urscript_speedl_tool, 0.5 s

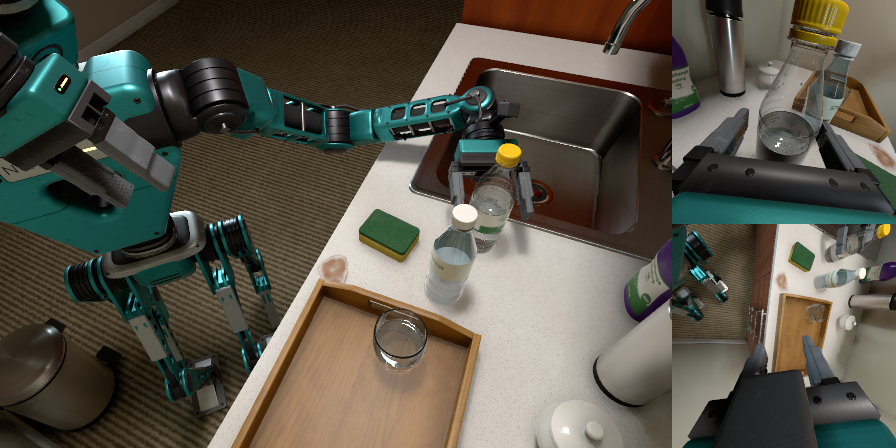R -216 283 285, 43 90 6, 90 -43 -6, 51. L 221 516 424, -6 22 -97, -100 0 6, 94. Camera 616, -5 78 62, 100 6 0

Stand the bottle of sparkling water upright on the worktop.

speedl(in_tool([0.000, 0.000, 0.000, 0.00, 0.00, 0.00]), a=5) # right
rq_move(116) # right
speedl(in_tool([0.015, 0.001, -0.120, 0.00, 0.00, 0.00]), a=5) # left
rq_move(0) # left
